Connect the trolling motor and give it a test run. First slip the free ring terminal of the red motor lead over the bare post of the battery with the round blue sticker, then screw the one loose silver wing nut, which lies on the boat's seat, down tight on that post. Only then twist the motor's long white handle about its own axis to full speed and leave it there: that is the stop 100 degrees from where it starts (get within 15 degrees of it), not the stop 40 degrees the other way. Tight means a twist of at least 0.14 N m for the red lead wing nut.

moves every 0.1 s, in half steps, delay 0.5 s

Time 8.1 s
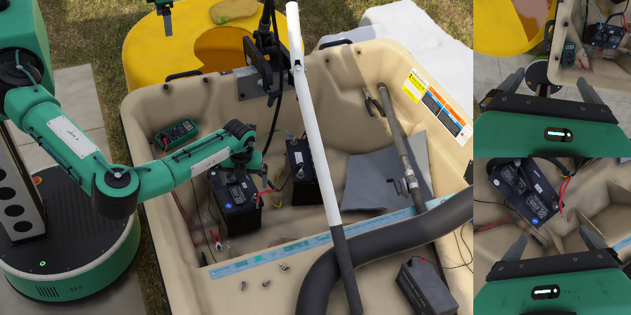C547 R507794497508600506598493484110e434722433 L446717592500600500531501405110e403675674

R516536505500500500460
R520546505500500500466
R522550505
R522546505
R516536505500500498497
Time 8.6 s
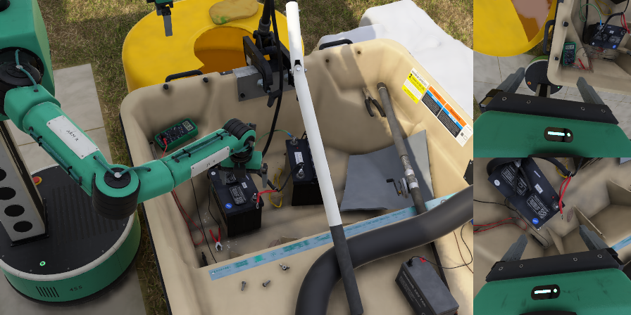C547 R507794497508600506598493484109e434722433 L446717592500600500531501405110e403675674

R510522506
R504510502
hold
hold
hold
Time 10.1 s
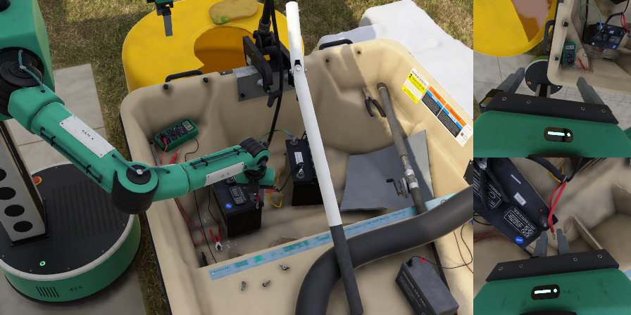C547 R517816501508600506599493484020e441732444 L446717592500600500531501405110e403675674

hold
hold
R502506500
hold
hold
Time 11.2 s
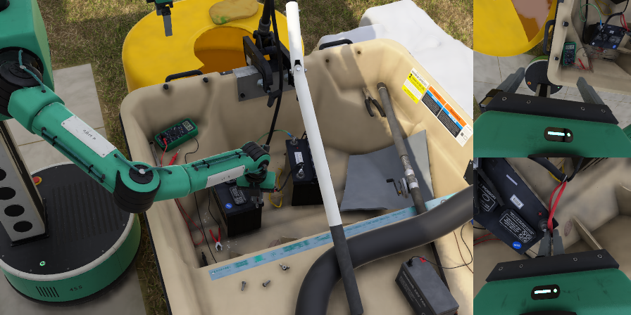C547 R518820501507600506598494484006e441735446 L446717592500600500531501405110e403675674

R500468500491504470500
R500470502491504468500
R500474504493502468500
R498484510493500466500
R497492516493498466500
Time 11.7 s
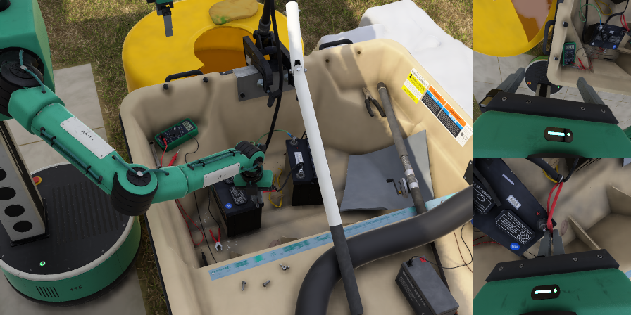C547 R518819501518598503597483483006e440733443 L446717592500600500531501405110e403675674

R495496522493498466500
R495498524493498466500
R495496524493498466500
R495496524493498466500
R497496520493498468500
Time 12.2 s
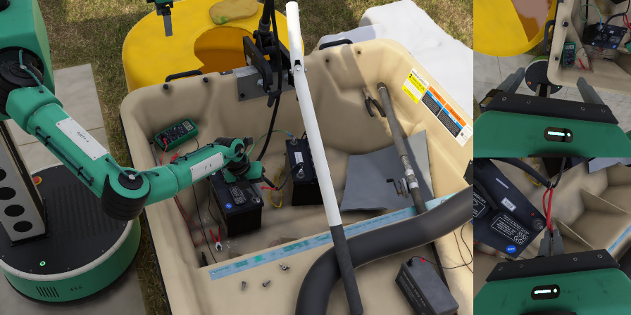C547 R518813502545589496588455484006e436731438 L446717592500600500531501405110e403675674

R497498516495498472500
R496504512497496478500
R496508508497494482500
R498508504499494486500
R498506502500496490500
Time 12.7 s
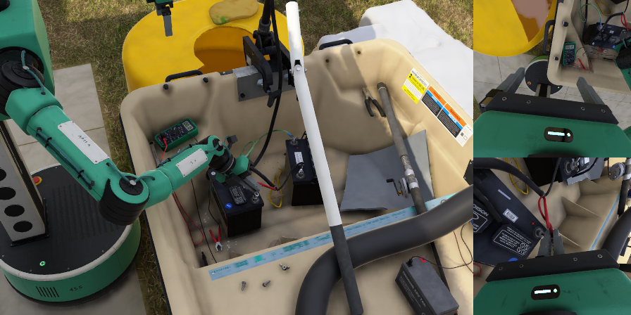C547 R517812507569571491571430489006e435737439 L446717592500600500531501405110e403675674

R498502502500498494500
hold
hold
R504502504
R506508506
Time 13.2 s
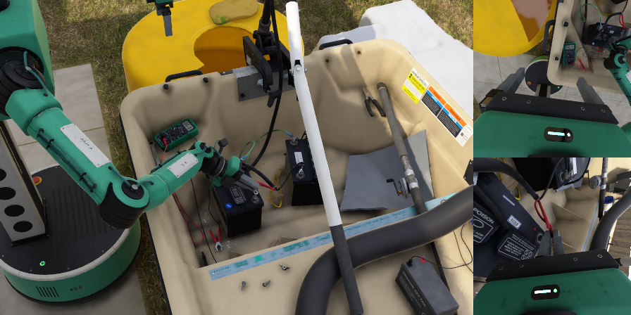C547 R517814510582557492557418494006e433742440 L446717592500600500531501405110e403675674

R504508506
R498506504
R494502502
R492498502
R490498502
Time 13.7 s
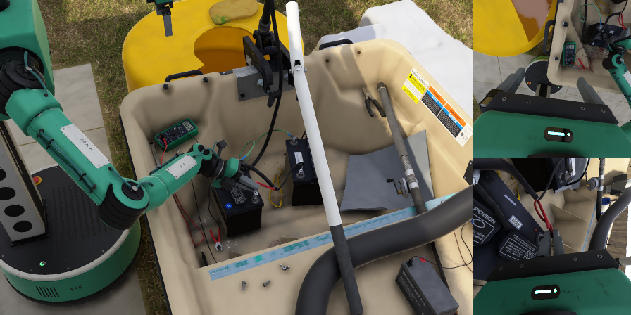C547 R517815510583555492555416495006e433743440 L446717592500600500531501405110e403675674

R490498502
R490496502
R490496502e504494500
R490498502
R492502504
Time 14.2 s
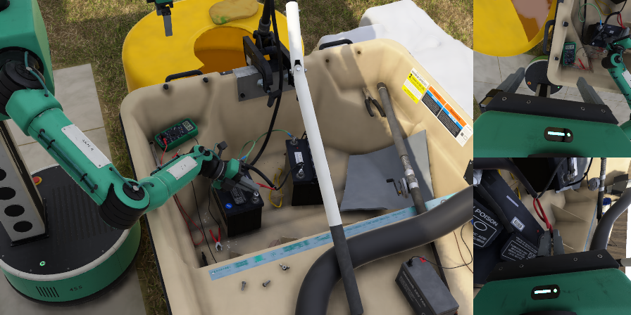C547 R517817511583555492555416495006e433744441 L446717592500600500531501405110e403675674

R494506504
R496508502
R498506502
hold
hold
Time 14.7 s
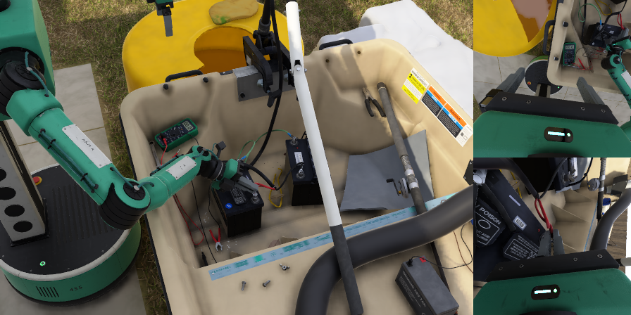C547 R516817511584554493554416495006e433743441 L446717592500600500531501405110e403675674

hold
R498500502
R498504500
R498506500
R498506502
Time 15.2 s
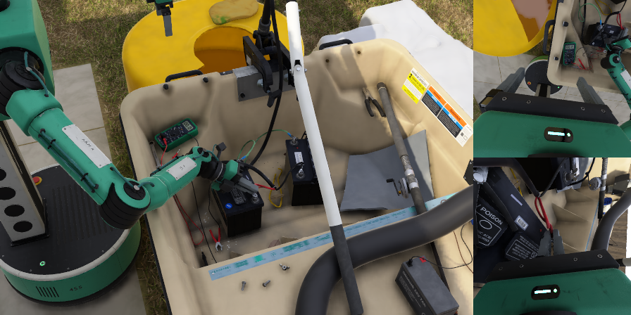C547 R516818510583555492554416495006e433744441 L446717592500600500531501405110e403675674

R498506502
R498506502
hold
R498506502502500502514
R498504502
hold
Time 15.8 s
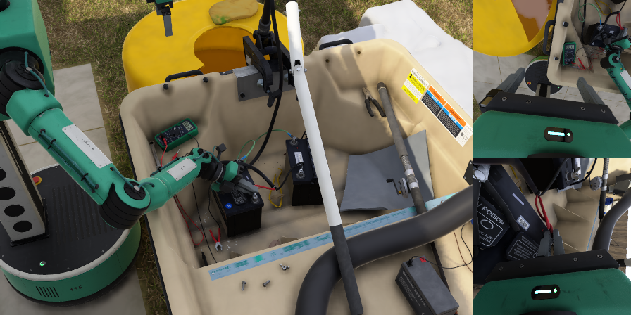C547 R516819510583555492554416495006e433744442 L446717592500600500531501405110e403675674

hold
hold
hold
hold
hold
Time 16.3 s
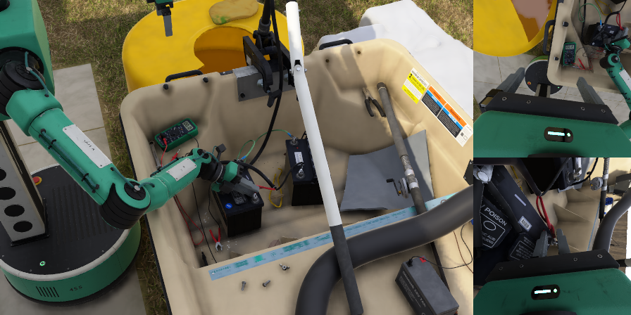C547 R516820511583555492554416495020e433745442 L446717592500600500531501405110e403675674

R500498500500500504500
R500496500500498510504
R498496500501498516500
R496498500501500522503
R496496502501500530500
R494494502501498534503
R492486502503498536500
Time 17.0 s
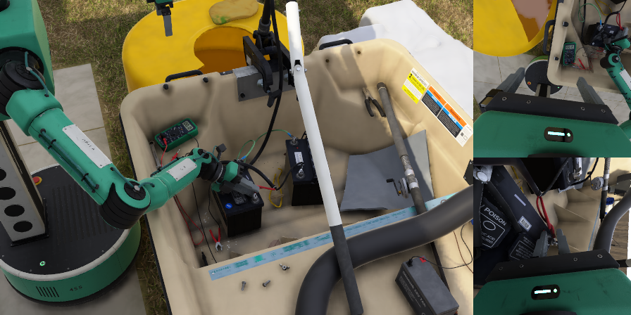C547 R516820511583556492556417494020e433744442 L446717592500600500531501405110e403675674

R488480502503498536500
R488474502501498536500
R488470502501498538500e520466509
R490466502501500538500
R492460498501498536500
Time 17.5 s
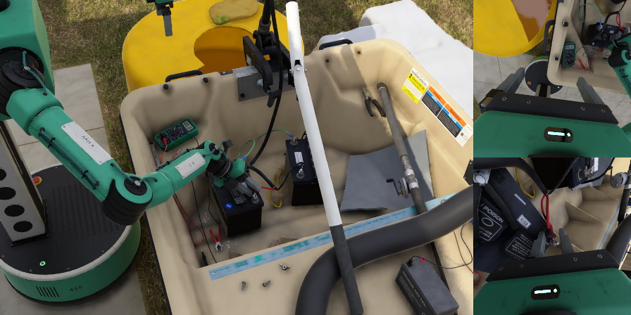C547 R516820511568573494573432494029e436739441 L446717592500600500531501405110e403675674

R497456482499490528500
R506454460495480518503
R514452439492472510500
R517452429490468506500
R519464421488466502500
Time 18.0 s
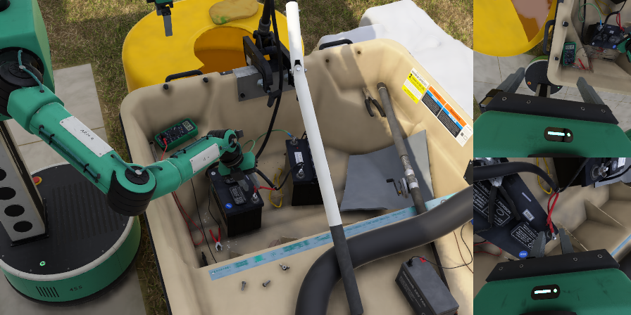C547 R513813511540592496592460494029e440731442 L446717592500600500531501405110e403675674

R521476419488466502500
R519486421488466502500
R521488421488464502500e485484483
R519490423490464502500e489486486
R521490421490464500500e492490488
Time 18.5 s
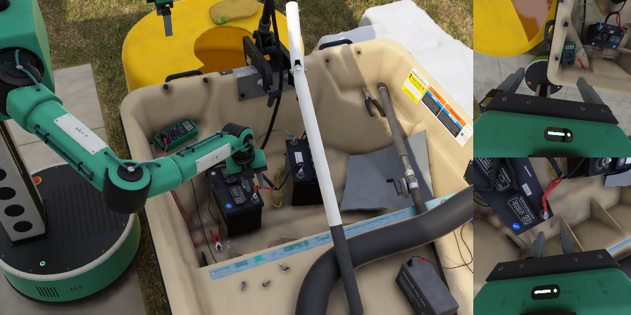C547 R516802499525597496596476514032e438724437 L446717592500600500531501405110e403675674

R519492421488466500500
R521490421488466502500
R521490423488464502500
R519490421488464500500
R519490421488466500500
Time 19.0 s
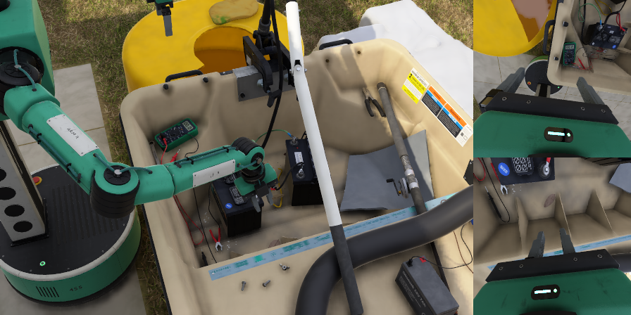C547 R522798477523597495587482546032e433719431 L446717592500600500531501405110e403675674

R519490421490466502500
R519490423490466502500
R519492427488466502500
R516500439490472500500
R510508458494480500500e512502512
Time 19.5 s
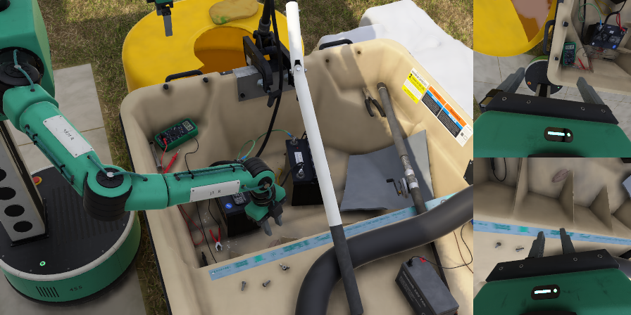C547 R528796456523597492567490573032e430718428 L446717592500600500531501405110e403675674

R503516478
R500518494
R498514500
hold
hold
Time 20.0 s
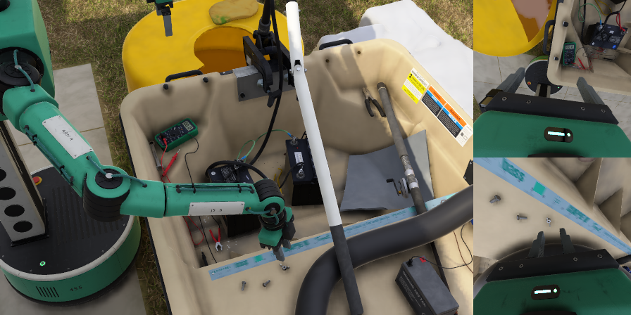C547 R533795436523597491543498590032e430718429 L446717592500600500531501405110e403675674

hold
hold
hold
R498496504
hold
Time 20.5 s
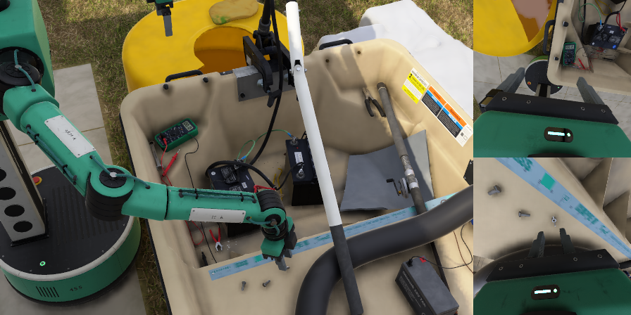C547 R534800433524597490539500592032e431719430 L446717592500600500531501405110e403675674

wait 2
R498508504498498500500
R500518506498496500496
R502526508500496500500
R502530506
R500528504500498498500
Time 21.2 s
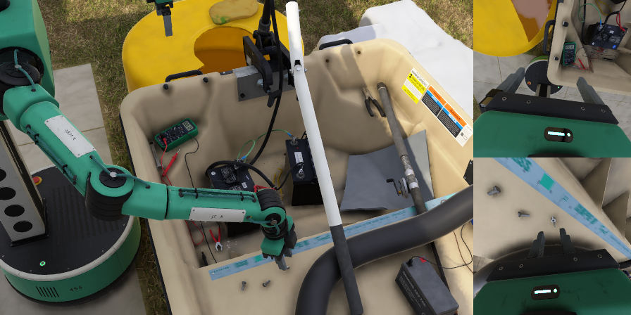C547 R534799434524597490539500592032e431719430 L446717592500600500531501405110e403675674

R500522504500498498496
R498518502
R498516500
R498508500
hold
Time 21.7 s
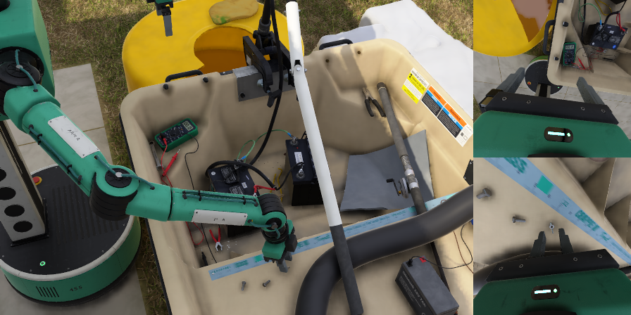C547 R535806435524597491537500593028e433722432 L446717592500600500531501405110e403675674

R498498502500500500476
hold
hold
hold
hold
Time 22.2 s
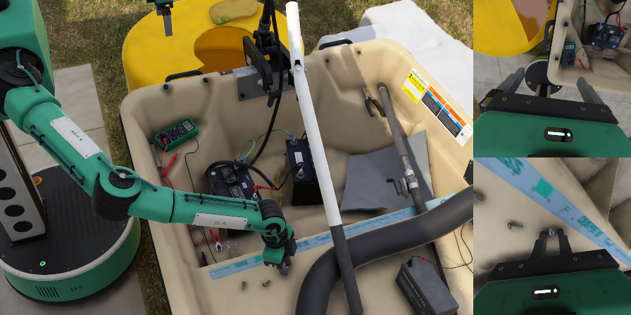C547 R535810435524597491536500593024e434724433 L446717592500600500531501405110e403675674

hold
R498484502
R496468502
R494454506
R491450516
R484462545498500498500
R475480573498500494500e492484488
R467494591498500492500
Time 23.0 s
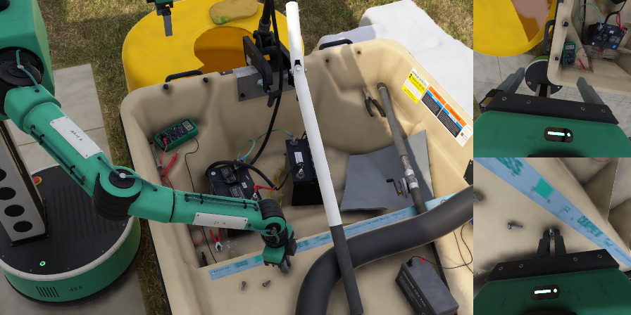C547 R535810435524597491536500593010e434724433 L446717592500600500531501405110e403675674

R466498595498500492500
R464500597498500494500
R466500597498500494500
R466500597498500492500
R466500597496500492500
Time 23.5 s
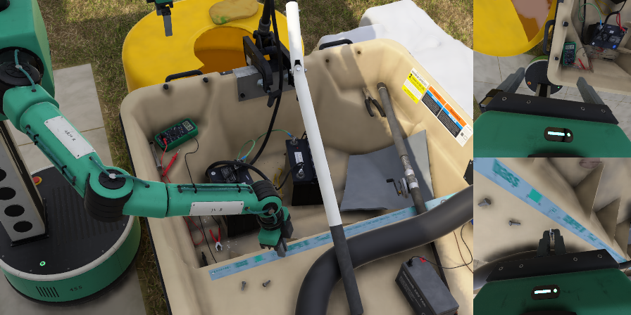C547 R532801444526596490536500593010e431719429 L446717592500600500531501405110e403675674

R464500599496500494500e523506523
R466500597498500494500e527504527
R466498597498500492500
R464500595498500492500
R467504589498500494500
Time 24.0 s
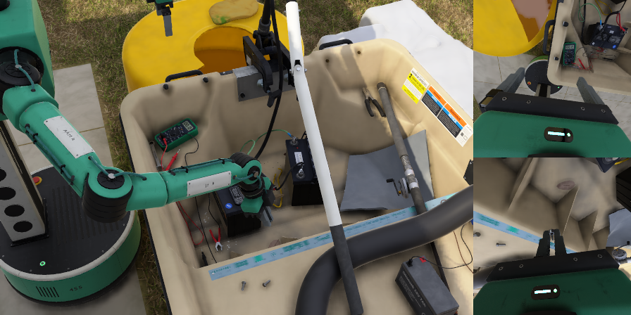C547 R523801470533593487536500593010e430719429 L446717592500600500531501405110e403675674

R471512579498500494500
R480528553498500496500
R489542526
R496540508
R498530502
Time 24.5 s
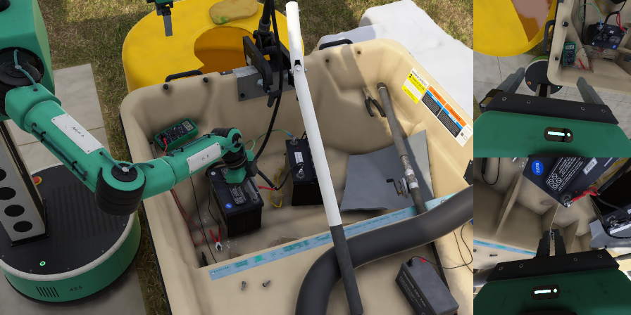C547 R514802496540590485536500593010e436722435 L446717592500600500531501405110e403675674

hold
R498502500
hold
hold
hold
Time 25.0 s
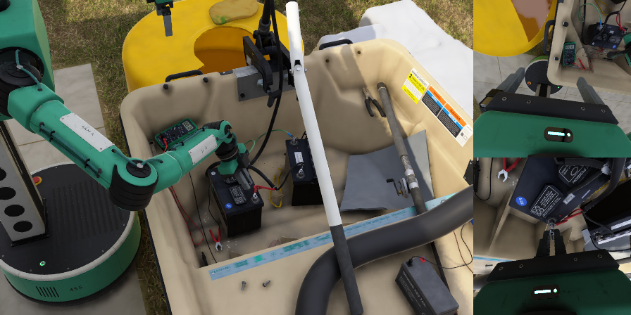C547 R510810508542589484536500593010e441727442 L446717592500600500531501405110e403675674

hold
R498498500
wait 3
R510500496
R522502491
R524504491
R520504493
R514504497
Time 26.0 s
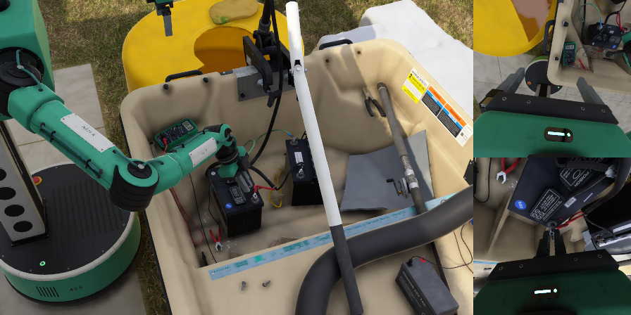C547 R510812508542589484536500593010e441728443 L446717592500600500531501405110e403675674

R508504500
R504504500
R502504500
R500502500
R498500498
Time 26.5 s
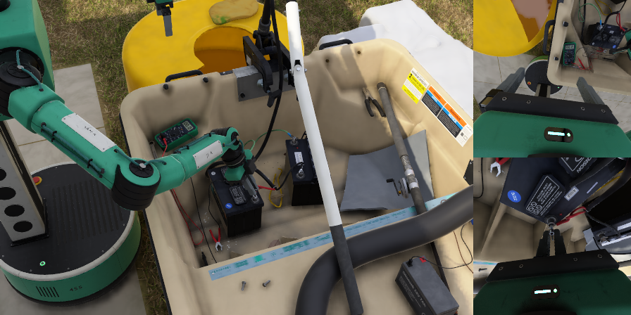C547 R515814505542589484536500593010e442729444 L446717592500600500531501405110e403675674

R496500496
R496500494
hold
R500498498
R502500502
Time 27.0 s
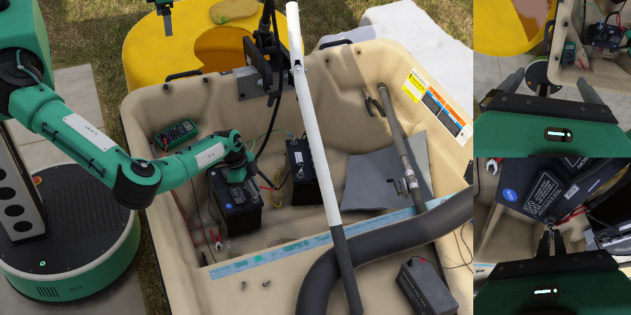C547 R517815505542589484536500593010e442730445 L446717592500600500531501405110e403675674

R504500504
hold
R504500502500500500500
R502500498502500506500
R500498496506500512500
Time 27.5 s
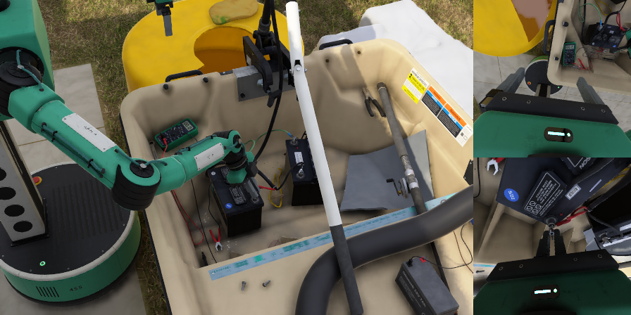C547 R516815505542589484536500593010e442730445 L446717592500600500531501405110e403675674

R500498498509500518500
R500498500507500520500
R500500500505500516500e513494516
R500500500504500512500
hold
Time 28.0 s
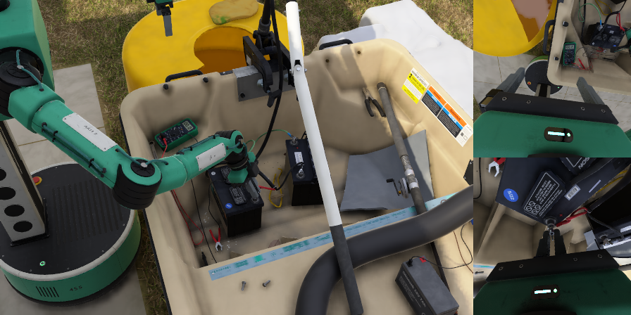C547 R517816505538591485536500593010e442730445 L446717592500600500531501405110e403675674

R500500500500500502500
hold
hold
R500498500500500500512
hold
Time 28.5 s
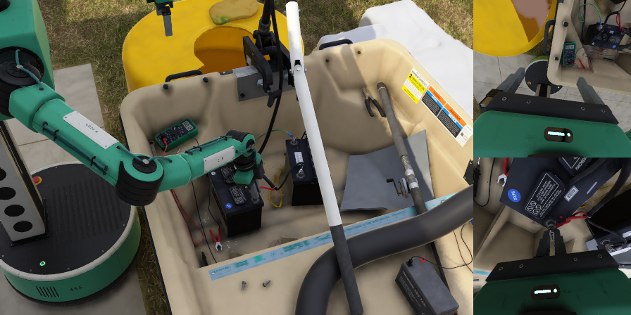C547 R517816505524597491536500593010e444728447 L446717592500600500531501405110e403675674

hold
hold
hold
R496496502502500506500
R494494502507500514500
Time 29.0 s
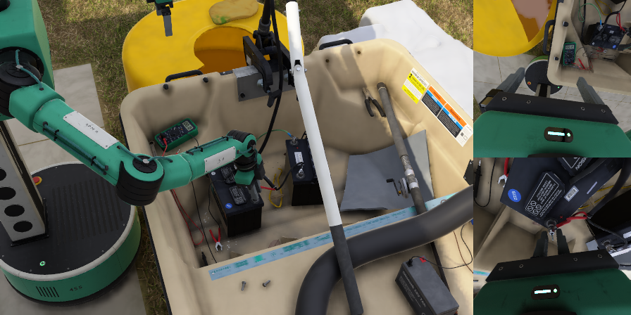C547 R517817505524597491536500593022e444728447 L446717592500600500531501405110e403675674

R494492502509500524500
R492490502511500528500
R492488504509500526500
R492490504507500518500
R494494504504500510500
hold
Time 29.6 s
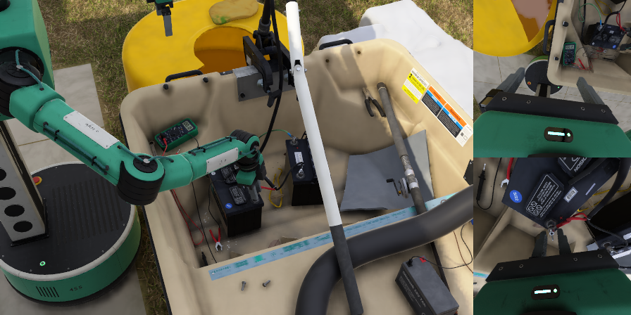C547 R516816505517598494536500593022e444728447 L446717592500600500531501405110e403675674

hold
hold
R500498498
R500496498500500500487
hold
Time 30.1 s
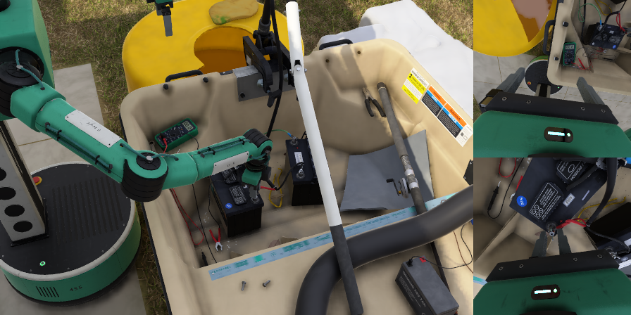C547 R515815506500600500536500593022e446729450 L446717592500600500531501405110e403675674

hold
R498498500
hold
R498502500
R498506500
R498508500
R498512500
R498514500
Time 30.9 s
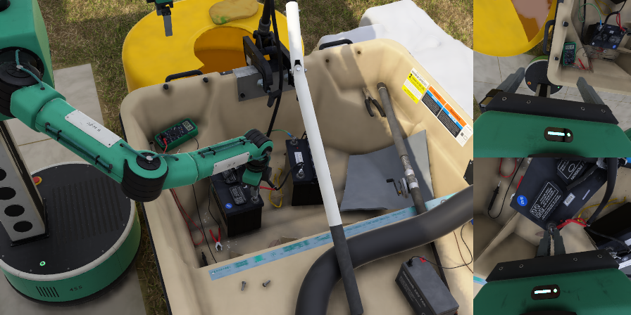C547 R515815505500600500536500593008e446729450 L446717592500600500531501405110e403675674

R498518500500504500500
R498518500500530500500
R498516500498558500500
R498514500498572500500e502508508
R498514500500574500500e504506508
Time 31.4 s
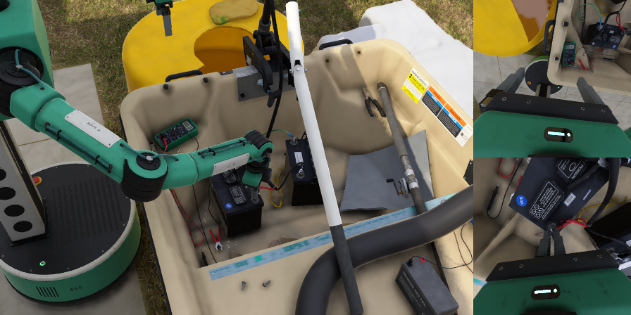C547 R515816505500600500536500593008e446730451 L446717592500600500531500405110e403675674

R498512500500576500500e504508508
R498510500500570500500e502508506
R498510502500544500500
R498510502500518500500
R498510500500504500497
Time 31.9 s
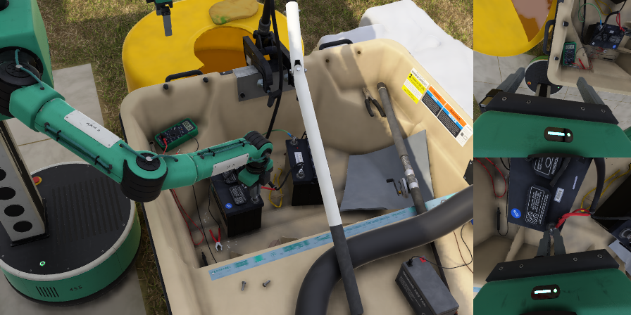C547 R515817505500600500571500571009e446730451 L446717592500600500531500405110e403675674

hold
R498510500500500500503
hold
hold
hold
